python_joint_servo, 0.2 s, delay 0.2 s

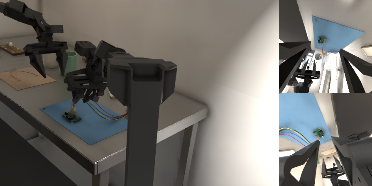R joints 56 8 95 27 51 -38, 273 -29 115, -3 57 -82, -99 11 11, 29. L joints 28 -5 113 42 63 -80, 327 194 112, -7 -63 -77, 100 -4 -6, 66. Camera -224 -704 520, 68 61 -41, 70 -71 9
right.servo_j([0.976, 0.135, 1.664, 0.464, 0.887, -0.663])
right.gripper.move(0.029)
left.servo_j([0.482, -0.087, 1.980, 0.733, 1.092, -1.401])
left.gripper.move(0.066)

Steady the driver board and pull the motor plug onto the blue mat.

right.servo_j([0.931, 0.201, 1.745, 0.698, 0.721, -0.940])
left.servo_j([0.558, 0.037, 1.991, 0.901, 0.970, -1.600])
